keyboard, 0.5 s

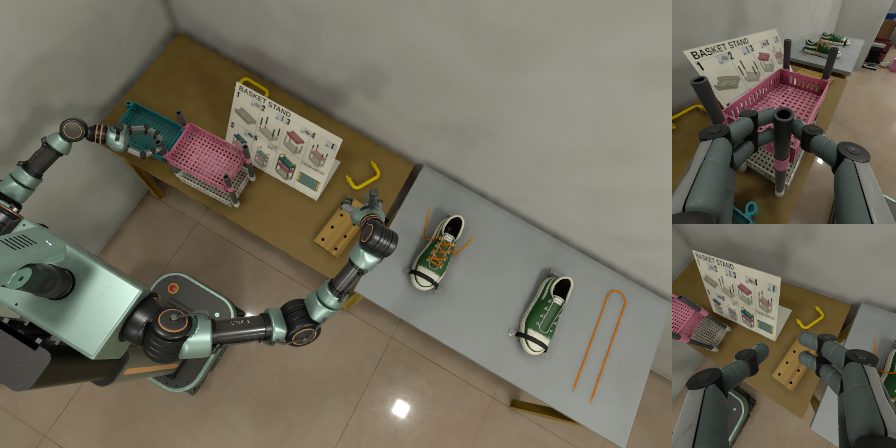R 177 1163 412, -8 74 67, 100 9 1, 30, tips 0 -24 145, 12 23 147, -12 23 147. L -451 1335 643, 93 36 1, 0 1 -100, 12, tips 0 14 145, 12 -15 146, -12 -15 146. Base. Camera 1607, 9 96 28, 100 -9 0

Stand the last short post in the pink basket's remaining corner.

L> r6 w1 x12 thumb 0 2 1 index 0 -2 3 middle 0 -4 3
